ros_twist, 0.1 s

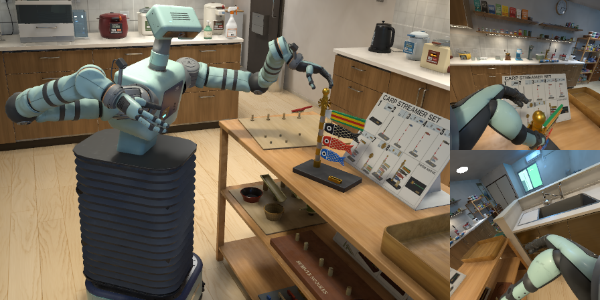R 296 -478 343, 72 57 -39, 53 -82 -21, 81, tips 13 -10 103, 18 89 104, 3 90 105. L 658 93 322, 49 -57 -66, -76 -65 0, 60, tips 13 -3 105, 20 -74 105, 5 -78 105. Base. Camera 748 -1523 732, -24 89 -39, 96 27 3

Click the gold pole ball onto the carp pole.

right_twist: {linear: {x: 0.000, y: 0.000, z: 0.000}, angular: {x: 0.00, y: 0.00, z: 0.00}}
right_gripper: {position: 0.081}
right_thumb: {thumb_x: 0.000, thumb_y: 0.000, thumb_z: 0.000}
right_index: {index_x: 0.000, index_y: 0.000, index_z: 0.000}
right_middle: {middle_x: 0.000, middle_y: 0.000, middle_z: 0.000}
left_twist: {linear: {x: 0.039, y: -0.043, z: -0.031}, angular: {x: 0.00, y: 0.00, z: 0.00}}
left_gripper: {position: 0.041}
left_thumb: {thumb_x: 0.000, thumb_y: -0.050, thumb_z: 0.007}
left_index: {index_x: 0.000, index_y: 0.017, index_z: -0.001}
left_middle: {middle_x: 0.000, middle_y: 0.038, middle_z: 0.001}
cmd_vel: {linear: {x: 0.000, y: 0.000}, angular: {z: 0.00}}
